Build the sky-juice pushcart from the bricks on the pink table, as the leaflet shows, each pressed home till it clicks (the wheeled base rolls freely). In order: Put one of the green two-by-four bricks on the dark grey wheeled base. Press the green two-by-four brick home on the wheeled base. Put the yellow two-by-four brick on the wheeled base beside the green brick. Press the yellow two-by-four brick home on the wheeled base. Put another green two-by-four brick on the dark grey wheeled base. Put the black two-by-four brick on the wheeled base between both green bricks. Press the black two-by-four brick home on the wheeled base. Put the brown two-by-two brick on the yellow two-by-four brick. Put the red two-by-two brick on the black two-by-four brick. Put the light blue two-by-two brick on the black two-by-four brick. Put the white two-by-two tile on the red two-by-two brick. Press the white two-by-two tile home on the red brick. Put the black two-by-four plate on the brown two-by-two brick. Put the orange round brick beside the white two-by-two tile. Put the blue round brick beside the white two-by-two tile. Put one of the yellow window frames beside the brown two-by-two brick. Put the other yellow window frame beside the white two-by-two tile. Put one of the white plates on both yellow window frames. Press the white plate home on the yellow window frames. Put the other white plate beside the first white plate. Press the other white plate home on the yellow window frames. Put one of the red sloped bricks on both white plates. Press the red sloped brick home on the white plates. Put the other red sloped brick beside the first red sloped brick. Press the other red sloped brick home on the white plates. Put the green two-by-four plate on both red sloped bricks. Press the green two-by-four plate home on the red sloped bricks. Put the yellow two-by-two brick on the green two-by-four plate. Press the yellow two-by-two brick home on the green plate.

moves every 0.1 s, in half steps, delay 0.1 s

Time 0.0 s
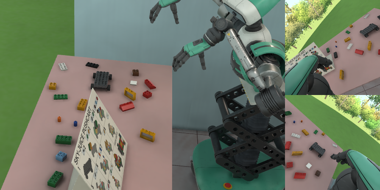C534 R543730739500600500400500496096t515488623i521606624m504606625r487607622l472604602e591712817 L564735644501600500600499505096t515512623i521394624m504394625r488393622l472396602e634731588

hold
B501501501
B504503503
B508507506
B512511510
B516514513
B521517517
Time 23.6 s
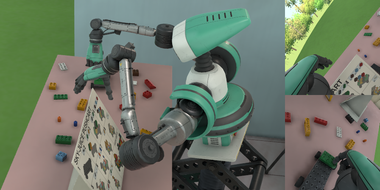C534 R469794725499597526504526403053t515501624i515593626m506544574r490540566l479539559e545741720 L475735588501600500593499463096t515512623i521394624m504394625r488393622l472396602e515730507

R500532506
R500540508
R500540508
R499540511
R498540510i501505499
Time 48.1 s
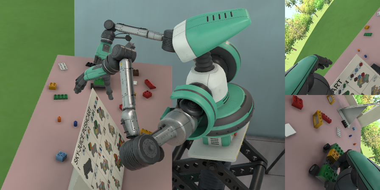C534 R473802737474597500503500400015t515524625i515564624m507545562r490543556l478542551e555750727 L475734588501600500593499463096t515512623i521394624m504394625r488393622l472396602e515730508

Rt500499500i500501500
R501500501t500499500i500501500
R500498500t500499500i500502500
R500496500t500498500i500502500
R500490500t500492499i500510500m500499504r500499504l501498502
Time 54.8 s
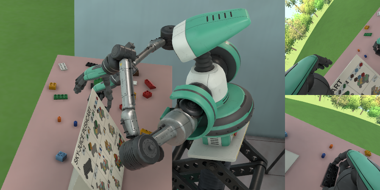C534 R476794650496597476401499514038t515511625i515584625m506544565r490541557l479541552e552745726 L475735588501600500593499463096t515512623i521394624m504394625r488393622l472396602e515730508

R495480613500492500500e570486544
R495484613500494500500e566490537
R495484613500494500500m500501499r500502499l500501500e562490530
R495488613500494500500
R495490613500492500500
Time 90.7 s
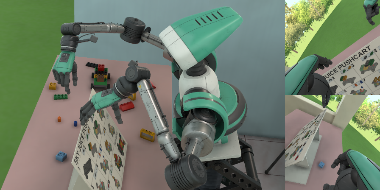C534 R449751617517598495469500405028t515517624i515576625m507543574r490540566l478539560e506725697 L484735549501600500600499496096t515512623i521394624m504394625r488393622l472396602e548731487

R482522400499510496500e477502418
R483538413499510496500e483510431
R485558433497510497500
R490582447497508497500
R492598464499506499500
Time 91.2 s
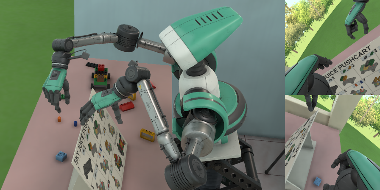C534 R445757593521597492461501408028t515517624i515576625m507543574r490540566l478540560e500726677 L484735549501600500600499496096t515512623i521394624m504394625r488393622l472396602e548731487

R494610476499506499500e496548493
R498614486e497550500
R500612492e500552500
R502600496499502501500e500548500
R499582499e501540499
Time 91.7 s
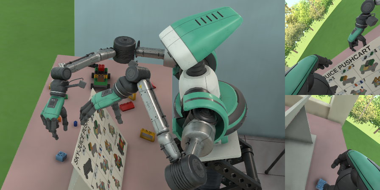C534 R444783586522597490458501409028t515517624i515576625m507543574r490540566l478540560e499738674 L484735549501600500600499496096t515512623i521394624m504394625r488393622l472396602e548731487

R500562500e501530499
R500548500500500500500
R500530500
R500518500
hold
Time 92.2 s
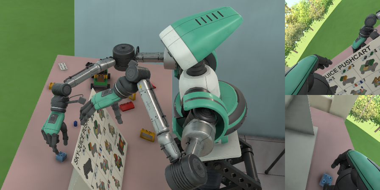C534 R443799586522597490457500410028t515517624i515576625m507543574r490540566l478540560e499746673 L484735549501600500600499496096t515512623i521394624m504394625r488393622l472396602e549730487

R501502501
hold
hold
hold
R500512503500502500500
R501524504
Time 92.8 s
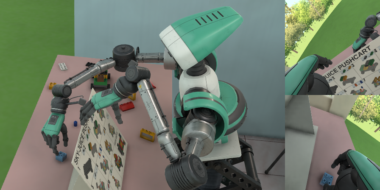C534 R443801586521597490457500410028t515517624i515576625m507543574r490540566l478539560e499747674 L484735549501600500600499496096t515512623i521394624m504394625r488393622l472396602e549730487

R503534506499502499500
R500530503
R499526501500502500500
R500518500
hold
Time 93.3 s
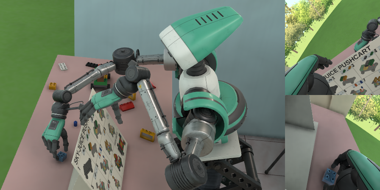C534 R443807587522597489455500411028t515517624i515576625m507543574r490540566l478540560e500750674 L484735549501600500600499496096t515512623i521394624m504394625r488393622l472396602e549730487

hold
R500500500
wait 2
Rt500505500i500495500
hold
Rt500505500i500495500
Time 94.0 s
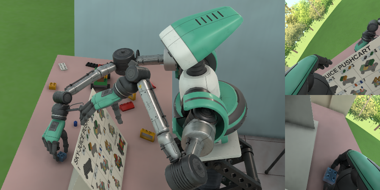C534 R443809587522597489455500411022t515521624i515573625m507543574r490540566l478540560e500751674 L484735549501600500600499496096t515512623i521394624m504394625r488393622l472396602e549730487

Rt500504500i500495500
Rt500504500i500495500
Rt500504500i500495500
Rt499500500i500499500
Rt500504499i501495499
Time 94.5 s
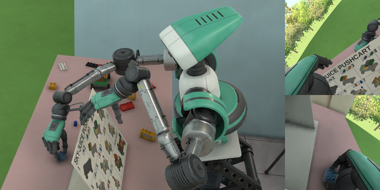C534 R443808587522597489455500411017t515524625i515568626m507543574r490540566l478540560e500751674 L484735549501600500600499496096t515512623i521394624m504394625r488393622l472396602e549730487

Rt500509498i501490498m500500497r500500497l500500498
Rt501513497i501487497l501500497
Rm500500497r500500497
Rt501514497i502487497m500500497r500500497l501501498
Rm500500497l500500498
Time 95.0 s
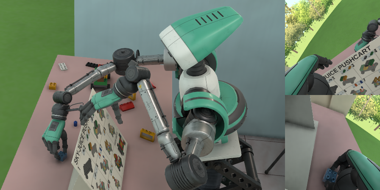C534 R443808587522597489455500411015t515525624i515567625m507543571r491540562l479540557e500751674 L484735549501600500600499496096t515512623i521394624m504394625r488393622l472396602e549730487

Rm500500497r500500497l500500498
Ri502487496m500500497r500500497l500500498
R500498500
R501490501m500500497r499501498l500501498
R500480503
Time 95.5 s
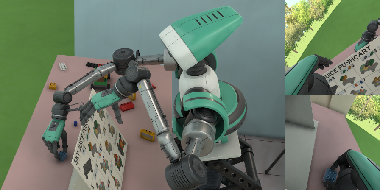C534 R443808587522597489455500411015t515525624i515566625m507544566r491540559l479540554e500751674 L484735549501600500600499496096t515512623i521394624m504394625r488393622l472396602e549730487

R498468507500502500500
R494460514500506500500m500501498r500501499l500501498e498472518
R486450535500514500500
R477448558500522500500
R473452584500530500500t502514497r500501499
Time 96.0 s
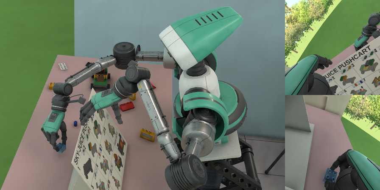C534 R441799592521597488449500414015t515525624i515566625m507545563r490542557l478542551e500746678 L484735549501600500600499496096t515512623i521394624m504394625r488393622l472396602e548731487

R476460598500536500500
R481466607500540500500e528464591
R489470607499540499500e535462589
R496472606500540500500
R505476606500540500500
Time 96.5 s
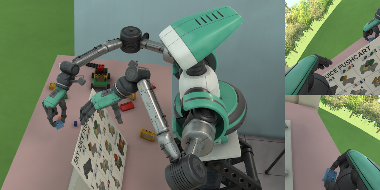C534 R437790616516597481425499434015t516525624i515567625m507545563r490542556l478542551e505737699 L484735549501600500600499496096t515512623i521394624m504394625r488393622l472396602e548730487

R512476605500540500500
R518478606500540500500e562472577
R523480603500538500500
R531482602500538500500
R541486598501540499500
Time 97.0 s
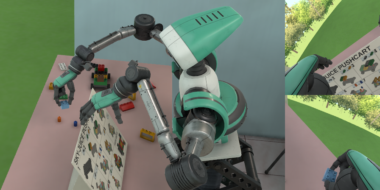C534 R440784643507597476407498464015t516525624i515567625m507545563r490542556l478542551e520731719 L484734549501600500600499496096t515512623i521394624m504394625r488393622l472396602e549730487

R545488594501540499500
R547492579501534499500
R542496561500526500500
R533498543500518500500
R523500528501512499500
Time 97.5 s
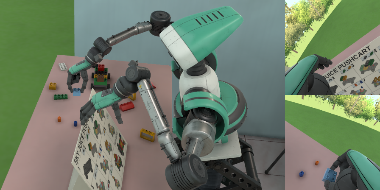C534 R451782663500597475400498493015t516525624i515567625m507545563r490542556l478542551e538731733 L484735549501600500600499496096t515512623i521394624m504394625r488393622l472396602e549730487

R512500513
hold
hold
hold
B499498500
B498491500
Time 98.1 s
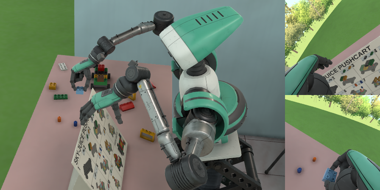C534 R453782665500597476400499496015t516525624i515567625m507545563r490542556l478542551e542732735 L484735549501600500600499496096t515512623i521394624m504394625r488393622l472396602e549730487

B495481499
B492470499
B490461499
B488454499
B486449498
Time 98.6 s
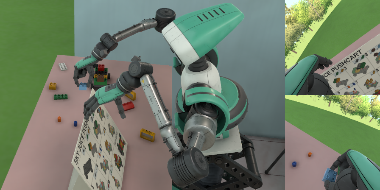C534 R456782676500597476400499497015t516525624i515567625m507545563r490542556l478542551e545732745 L487735559501600500600499496096t515512623i521394624m504394625r488393622l472396602e552730498

B485445498
B485443498
B485443498
B486446498
B487451498
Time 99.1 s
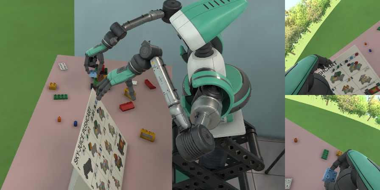C534 R465782704499597476400499497015t516525624i515567625m507545563r490542556l478542551e555732773 L495735588501600500600499495096t515512623i521394624m504394625r488393622l472396602e559730525

B489457498
B491464499
B493473499
B495484499
hold
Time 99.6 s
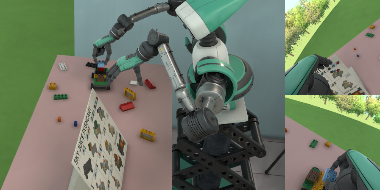C534 R472782726499597475400499498015t516525624i515567625m507545563r490542556l478542551e562732793 L501734609501600500600499495096t515512623i521394624m504394625r488393622l472396602e565730546

hold
hold
hold
hold
hold
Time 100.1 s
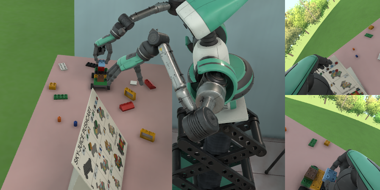C534 R473782726499597476400499498015t516525624i515567625m507545563r490542556l478542551e562732795 L501735610501600500600499495096t515512623i521394624m504394625r488393622l472396602e566730547

hold
hold
R496502493
R494506487501498499500
R495524488
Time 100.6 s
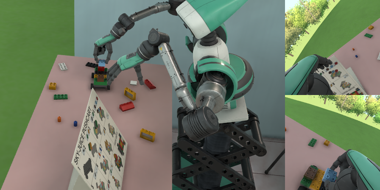C534 R473782726499597476400499498015t516525624i515567625m507545563r490542556l478542551e562732795 L502735610501600500600499495096t515512623i521394624m504394625r488393622l472396602e565730547

R499544496
R501556499
R501550499
R501536501
R501520501
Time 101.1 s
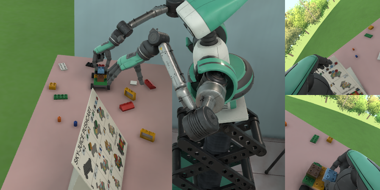C534 R472792725500597476400499497015t516525624i515567625m507545563r490542556l478542551e560735794 L502735610501600500600499495096t515512623i521394624m504394625r488393622l472396602e565730547

hold
hold
hold
R500512500t500516496i502485496r500501500
R500522500t501524493i503478493
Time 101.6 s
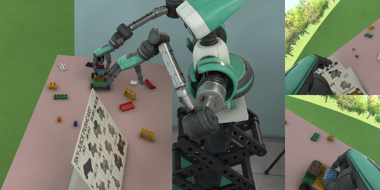C534 R472795725500597476400499497015t516525624i515567625m507545563r490542556l478542551e560736794 L502735610501600500600499495096t515512623i521394624m504394625r488393622l472396602e566730547

R500528500t501525492i503477492
R500530500i504477492
R500530503500500497500
R500530503
hold
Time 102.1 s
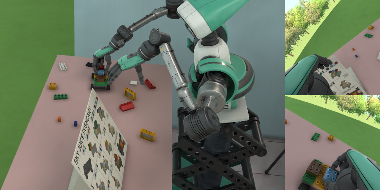C534 R472797725499597476400498497015t517525624i516565625m507545563r490543556l478542551e559736793 L502734610501600500600499495096t515512623i521394624m504394625r488393622l472396602e566730547

R501526504
R501514504
R501504504
R501502501
hold
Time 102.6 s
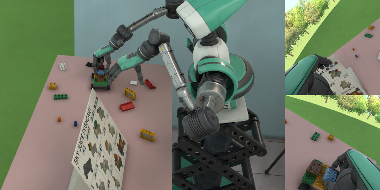C534 R472796725500597476400499497015t517525624i517565625m507545563r490543556l478542551e559737794 L502735610501600500600499495096t515512623i521394624m504394625r488393622l472396602e566730547

hold
hold
hold
Rt501524493
R501502499t501512497i501489497e500492500
R501500499t500499500i500500501
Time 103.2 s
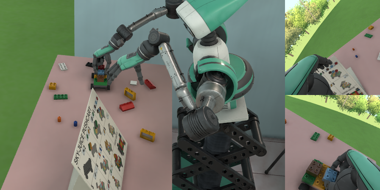C534 R472796725500597476400499497015t516525624i516566625m507545563r490543556l478542551e559736794 L502734610501600500600499495096t515512623i521394624m504394625r488393622l472396602e565730547

R500498500i500501500
Rt500498500i500501500
Rt500498500i500501499
R500496500t500497500i500503500
R501488499t499494500i500509500m500499505r500500503l500499501
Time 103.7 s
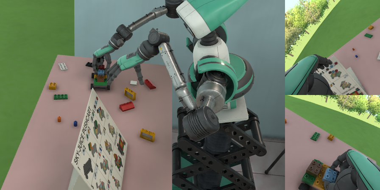C534 R472796725500597476400500497019t516522624i516568625m507545563r490543556l478542551e559735793 L502735610501600500600499495096t515512623i521394624m504394625r488393622l472396602e566730547

R501480499i499508500m500499506r500500504l501498505
R500470500m500500506r500496505l500498504
R500464500m499500506r500498505l501498504
R500474500m499500505r500500503l501498503
Rm500500504r500501503
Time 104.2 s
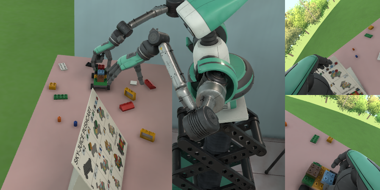C534 R472791725500597476400499497029t516517624i515577625m507544570r490540562l478539555e560734794 L502735610501600500600499495096t515512623i521394624m504394625r488393622l472396602e566730547

Rm500500502r500500502l500500502
hold
Rr500499501
Rt500499500i500502500
Rt499493501i499509501
Rt499483501i499518501
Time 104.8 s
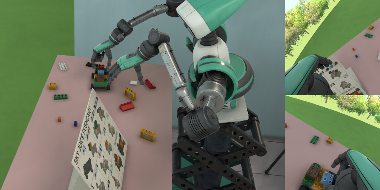C534 R472789725500597476400500497030t515516624i515578625m506543574r490540565l479538559e560734794 L502735610501600500600499495096t515512623i521394624m504394625r488393622l472396602e566730547

Rt500477499i500520499r500500501l500500501
Rt500479497i501519497l500501501
hold
Rt500494499
Ri500501500
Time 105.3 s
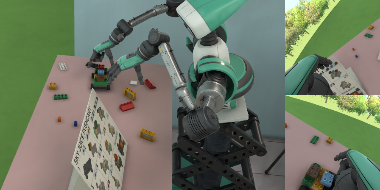C534 R472789725500597476400500497070t515489623i515605624m506543574r490540566l478539560e560734794 L502735610501600500600499495096t515512623i521394624m504394625r488393622l472396602e566730547

hold
hold
R501494501t500501500i500499500
R504488502500496500500t500506502i500494502
R511480501503488500500t500511501i500489501
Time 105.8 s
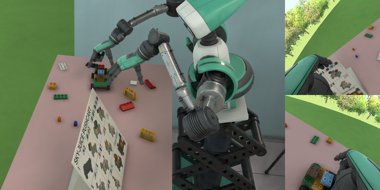C534 R472789725500597476400500497070t515489623i515605624m506543574r490540566l478539560e560734794 L502735610501600500600499495096t515512623i521394624m504394625r488393622l472396602e566730547

R520476501503480500500t500514500i500485498
R527476503506472500500t500511498i500488496
R532480503506464500500t500509493i500490489
R537484502506460500500t501511486i501488484
R540490502504460502500t501510485i501490487
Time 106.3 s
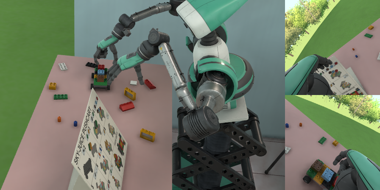C534 R478784725505598481403500474041t515507620i515583617m506543574r490540566l478539560e564733795 L502735610501600500600499495096t515512623i521394624m504394625r488393622l472396602e566730547

R540496502506460503500t500504491i500497493
R540502502506460503500t499503496i499502500
R538506503507460502500t500504498i500498499r500500499
R540510502506460503500t500502498i500499500r499500500
R540512502506460503500t500502500i500497499
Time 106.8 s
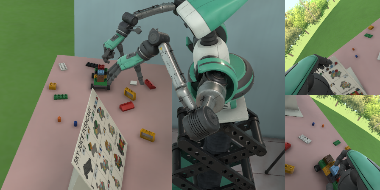C534 R488784726508599488418500443028t516517607i516576607m506543574r490540566l478539560e570735798 L502735610501600500600499495096t515512623i521394624m504394625r488393622l472396602e566730547

R541514503506460503500t500501500i500500501
R541516503504460504500
R541520503504460504500i500501500
R540522502504460504500
R540526502504462504500
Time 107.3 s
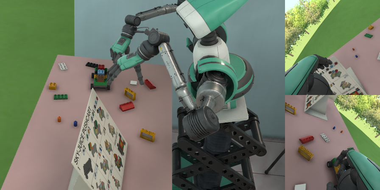C534 R498788727507600495442500418026t516518607i516576608m506543574r490540566l478539560e574736799 L502735610501600500600499495096t515512623i521394624m504394625r488393622l472396602e566730547

R540530502503462506500t500499500
R541534503501460504500
R539540505501460504500
R538546503503460506500
R534550502501466504500
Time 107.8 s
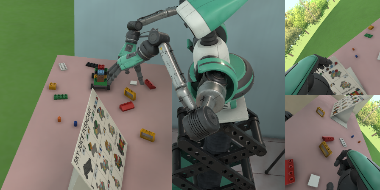C534 R508797728503600499473500404027t516518607i516576607m506543574r490540566l478539560e578738800 L502735610501600500600499495096t515512623i521394624m504394625r488393622l472396602e566730547

R527550503501472504500
R518544502500482503500e493500498
R510534502501490501500
R503520500
R501514499500498500500
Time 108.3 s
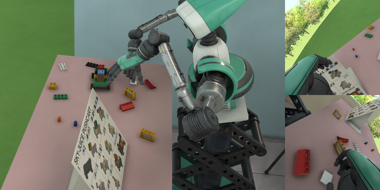C534 R513808728500600500491500400027t516518607i516576607m506543574r490540566l478539560e577739800 L502735610501600500600499495096t515512623i521394624m504394625r488393622l472396602e566730547

hold
hold
hold
R500510506500502500500
R499520511500504500500
R499526511
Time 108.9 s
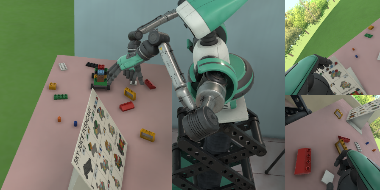C534 R513809729500600500491500400027t516518607i516576607m506543574r490540566l478539560e577740800 L502735610501600500600499495096t515512623i521394624m504394625r488393622l472396602e566730547

R500524506
R500520500
R500514500
R500508500
R500502500
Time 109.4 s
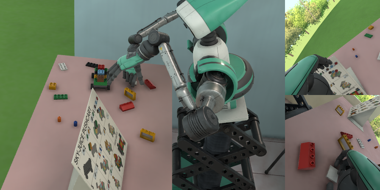C534 R513815730500600500490500400027t516518607i516576607m506543574r490540566l478539560e577741799 L502735610501600500600499495096t515512623i521394624m504394625r488393622l472396602e566730547

hold
Ri500500501
hold
Rt501506500i500495501
hold
Ri501495500
Ri500495500
Ri500495501
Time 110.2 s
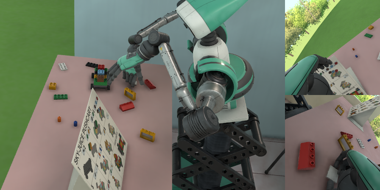C534 R513815730500600500490500401020t517523607i517572607m506543574r490540566l478539560e576741799 L502735610501600500600499495096t515512623i521394624m504394625r488393622l472396602e566730547

Rt500499500i501495501
Rt499495500i500495501
Rt500501499i500499499r501500499
Rt500505499i500499499m500500497r501500497l501500497
Ri500499499
